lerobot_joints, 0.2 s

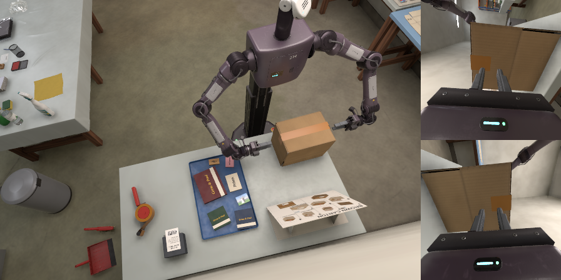R joints 15 51 -55 80 -42 59 96, 358 -116 173, 2 100 0, 0 0 100, 28. L joints 38 61 -93 59 -8 93 118, 367 303 173, -2 -100 0, 0 0 -100, 27. Torso joints 919. Base. Camera 895 -491 1492, -46 3 -89, 26 96 -10
{"right_j1.pos": 15.2, "right_j2.pos": 51.4, "right_j3.pos": -54.9, "right_j4.pos": 79.9, "right_j5.pos": -42.1, "right_j6.pos": 59.1, "right_j7.pos": 95.6, "right_grip.pos": 25, "left_j1.pos": 38.2, "left_j2.pos": 61.2, "left_j3.pos": -93.0, "left_j4.pos": 59.3, "left_j5.pos": -7.9, "left_j6.pos": 92.7, "left_j7.pos": 117.8, "left_grip.pos": 25, "t1.pos": 919.1, "forward.pos": 0.0, "left.pos": 0.0, "turn_left.pos": 0.0}

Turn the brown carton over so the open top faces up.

{"right_j1.pos": 18.6, "right_j2.pos": 45.2, "right_j3.pos": -60.8, "right_j4.pos": 70.9, "right_j5.pos": -42.2, "right_j6.pos": 60.5, "right_j7.pos": 91.5, "right_grip.pos": 25, "left_j1.pos": 35.3, "left_j2.pos": 54.1, "left_j3.pos": -92.4, "left_j4.pos": 52.1, "left_j5.pos": -7.3, "left_j6.pos": 92.7, "left_j7.pos": 116.1, "left_grip.pos": 25, "t1.pos": 919.1, "forward.pos": 0.0, "left.pos": 0.0, "turn_left.pos": 0.0}
